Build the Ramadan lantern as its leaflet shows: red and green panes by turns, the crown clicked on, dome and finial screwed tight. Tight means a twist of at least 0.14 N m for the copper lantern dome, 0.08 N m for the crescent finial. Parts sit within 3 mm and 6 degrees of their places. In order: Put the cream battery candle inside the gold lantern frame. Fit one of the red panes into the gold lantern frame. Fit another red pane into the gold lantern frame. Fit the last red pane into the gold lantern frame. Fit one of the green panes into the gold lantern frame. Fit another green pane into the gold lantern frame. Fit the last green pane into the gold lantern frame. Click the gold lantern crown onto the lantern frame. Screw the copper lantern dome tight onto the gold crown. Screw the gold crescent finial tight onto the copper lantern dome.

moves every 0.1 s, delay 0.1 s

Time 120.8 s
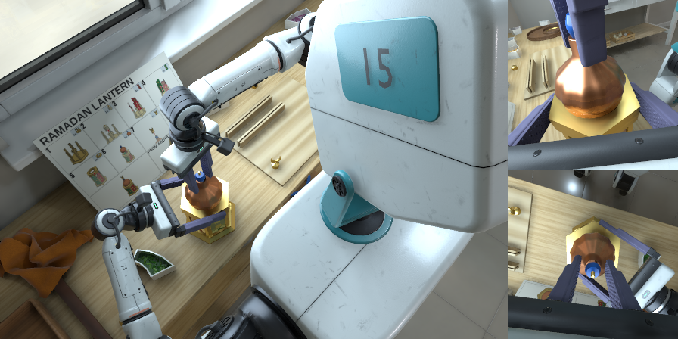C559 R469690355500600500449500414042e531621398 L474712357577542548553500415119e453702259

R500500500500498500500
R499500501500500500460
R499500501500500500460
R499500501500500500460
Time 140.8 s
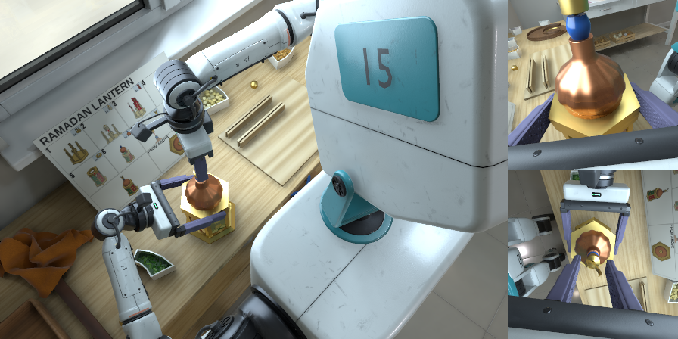C559 R469675355499600500447499585044e535602392 L474713357577542548553500415119e453702259

hold
hold
R500500500500500500460
R500500500500500500460
R500500500500500500460
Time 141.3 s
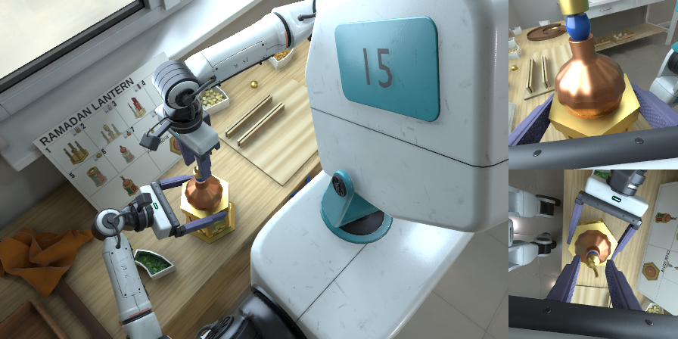C559 R469675355500600500428500569044e534604393 L474713357577542548553500415119e453702259

hold
R499500500500500500475
hold
hold
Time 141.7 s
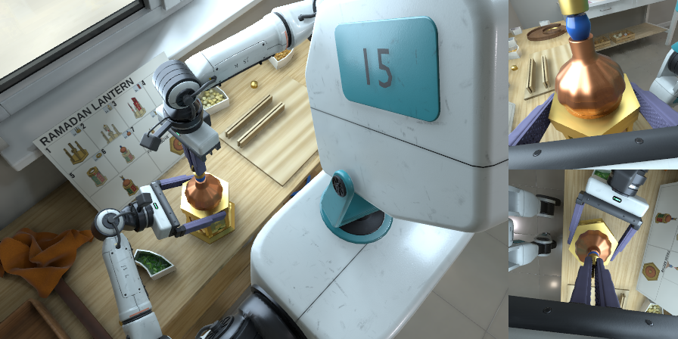C559 R469675355500600500427500569006e534604393 L474713357577542548553500415119e453702259

hold
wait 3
R499500501500522500500
R499500501500544500500
R499501501500552501500e504485493
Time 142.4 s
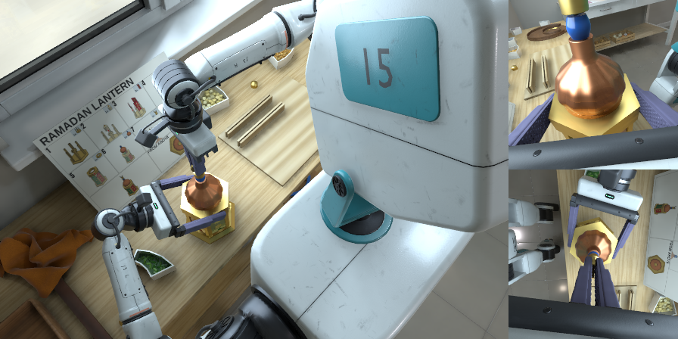C559 R469675355500600500445501583006e534603392 L473713357577542548553500415119e453702259

R499501501501552501500
R499501501501552500500
R499501501500553500500
R499501501500553500500
